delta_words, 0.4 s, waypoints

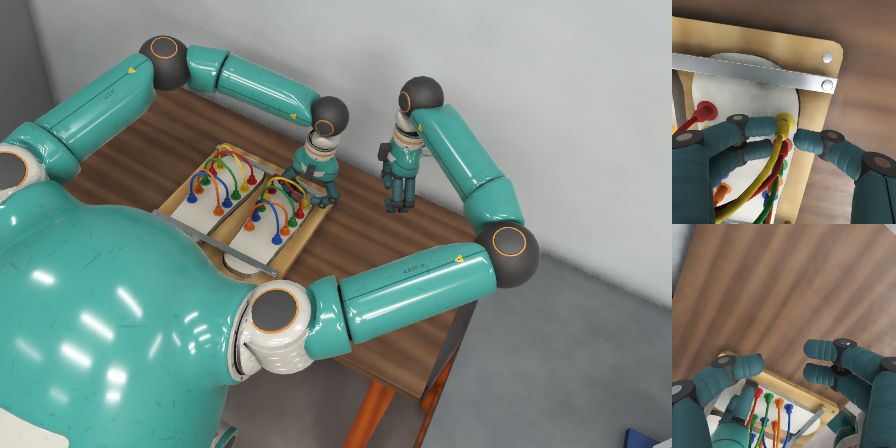R 231 818 766, 0 100 -2, 15 -2 -99, 32, tips 0 -25 129, 12 24 131, -12 24 131. L 79 923 829, -6 100 2, 93 7 -36, 14, tips 0 16 131, 12 -13 130, -12 -16 131. Base. Camera 1752, 12 76 64, 99 -15 0

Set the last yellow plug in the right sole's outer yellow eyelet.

R right 0 tipaway 0 open 1t500499500i500500500m500500500 L up 4 tipnear 1 tipright 4 close 3t500499499i500500500m500503499 B500500500
